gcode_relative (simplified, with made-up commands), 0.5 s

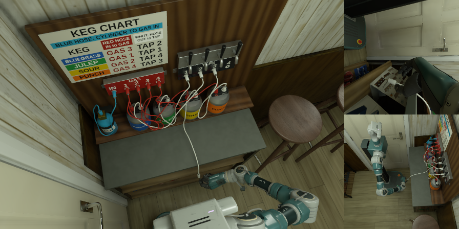R 327 -146 713, 49 49 -72, -62 78 11, 31, tips 15 24 125, 24 70 125, 6 70 125, -10 41 66, -21 39 59. Base. Camera 112 59 2057, 42 -4 -91, -10 -100 0

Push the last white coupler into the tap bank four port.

G91 G1 X17.9 Y19.0 Z-29.8 A-2.2 B0.8 C0.4 S30.9
